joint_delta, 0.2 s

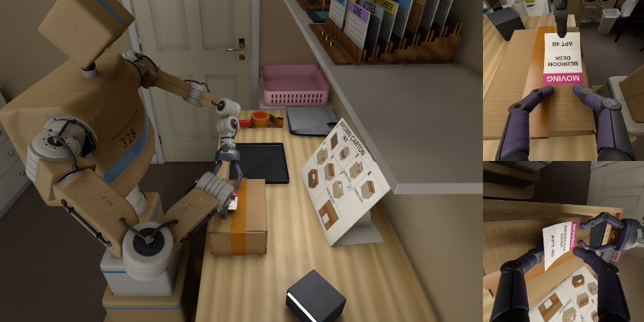R joints 63 38 -74 105 -56 -1 58, 364 -68 162, 1 67 -74, 1 74 67, 42, tips 0 -36 148, 0 23 146. L joints 47 32 -60 94 -58 0 131, 366 38 128, -1 -77 -64, -100 0 0, 29, tips 0 23 146, 0 -23 146. Torso joints 579. Base. Camera 441 -808 872, -2 80 -60, 100 1 -2

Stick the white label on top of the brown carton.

R528433485487497473550498t500503499i500500500 L499501498501500496498501t500501500i500500501 T499
